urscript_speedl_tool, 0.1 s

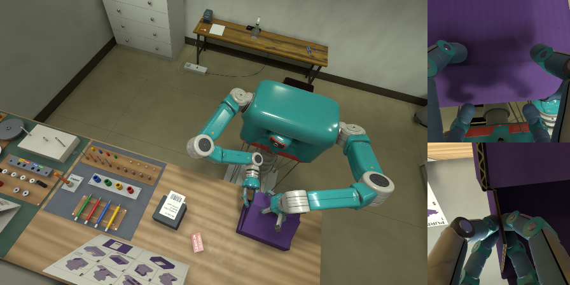R 237 959 263, -14 22 -97, 61 -75 -26, 2, tips 0 -7 123, 8 0 123, 0 8 123, -8 0 122. L 315 875 239, -4 98 20, -90 5 -42, 78, tips 0 46 123, 46 0 123, 0 -45 123, -46 0 123. Base. Camera 1077, 7 85 52, 100 -8 0

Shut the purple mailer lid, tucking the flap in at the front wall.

speedl(in_tool([0.000, 0.000, 0.000, 0.00, 0.00, 0.00]), a=5) # right
rq_move(255) # right
set_thumb([0.000, 0.000, 0.000]) # right
set_index([0.000, 0.000, 0.000]) # right
set_middle([0.000, 0.000, 0.000]) # right
set_ring([0.000, 0.000, 0.000]) # right
speedl(in_tool([0.007, 0.000, 0.035, 0.00, 0.00, 0.00]), a=5) # left
rq_move(97) # left
set_thumb([0.000, 0.000, 0.000]) # left
set_index([0.000, 0.000, 0.000]) # left
set_middle([0.000, 0.000, 0.000]) # left
set_ring([0.000, 0.000, 0.000]) # left
set_base([0.000, 0.000, 0.00])
